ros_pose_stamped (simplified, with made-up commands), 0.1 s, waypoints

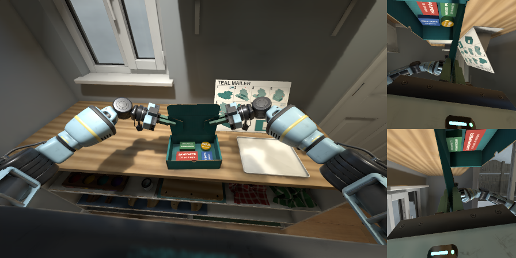R 560 -39 185, -2 92 -39, -97 -11 -21, 8. L 543 140 183, 16 -90 -41, 98 8 21, 6. Base. Head 5 43. Camera 100 7 563, 73 6 -68, 9 -100 0
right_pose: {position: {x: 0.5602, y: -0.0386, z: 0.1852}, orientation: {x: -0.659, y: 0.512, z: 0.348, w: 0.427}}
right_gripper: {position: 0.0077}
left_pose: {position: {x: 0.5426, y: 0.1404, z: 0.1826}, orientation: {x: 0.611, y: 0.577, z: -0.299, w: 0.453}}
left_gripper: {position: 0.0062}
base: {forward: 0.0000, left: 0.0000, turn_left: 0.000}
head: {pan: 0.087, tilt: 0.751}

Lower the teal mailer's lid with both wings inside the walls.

right_pose: {position: {x: 0.5318, y: -0.0412, z: 0.1707}, orientation: {x: -0.691, y: 0.444, z: 0.261, w: 0.508}}
right_gripper: {position: 0.0053}
left_pose: {position: {x: 0.5127, y: 0.1356, z: 0.1725}, orientation: {x: 0.657, y: 0.510, z: -0.205, w: 0.517}}
left_gripper: {position: 0.0055}
base: {forward: 0.0001, left: 0.0004, turn_left: 0.000}
head: {pan: 0.087, tilt: 0.744}
